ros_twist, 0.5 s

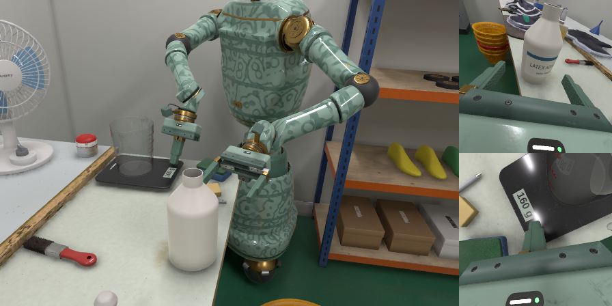R 554 194 34, 43 24 -87, 51 -86 1, 0. L 596 510 109, 89 39 -25, 40 -92 -1, 110. Camera 985 1006 495, -56 -71 -43, -80 60 4

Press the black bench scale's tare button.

right_twist: {linear: {x: -0.024, y: -0.016, z: 0.052}, angular: {x: 0.00, y: 0.00, z: 0.00}}
right_gripper: {position: 0.015}
left_twist: {linear: {x: 0.000, y: 0.000, z: 0.000}, angular: {x: 0.00, y: 0.00, z: 0.00}}
left_gripper: {position: 0.110}
